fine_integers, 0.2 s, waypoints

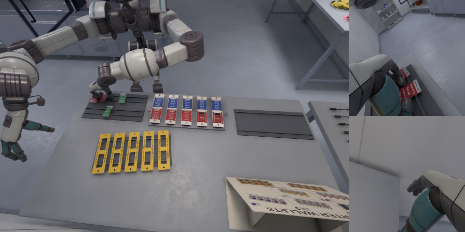R 948 -356 159, 0 0 -100, 86 -51 0, 119, tips 21 -14 152, 30 130 154, 6 130 155. L 588 -191 14, 0 0 -100, 25 97 0, 20, tips 24 -30 133, 25 -87 135, 9 -54 93. Base. Camera 1284 214 761, -57 2 -82, 8 100 -3
94842,-35627,15932,-27246,-15607,75,11900,2127,-1365,15189,2995,12963,15359,574,13028,15450,58826,-19061,1382,3983,31149,-73,1954,2432,-3040,13342,2514,-8666,13493,875,-5402,9257,0,0,0

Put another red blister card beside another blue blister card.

94814,-35632,15961,-27246,-15607,73,11900,2124,-1353,15192,2996,12954,15362,572,13023,15453,58835,-19065,1360,3978,31144,-52,1378,2432,-3540,13342,2614,-8166,13493,878,-5406,9241,-5,17,0
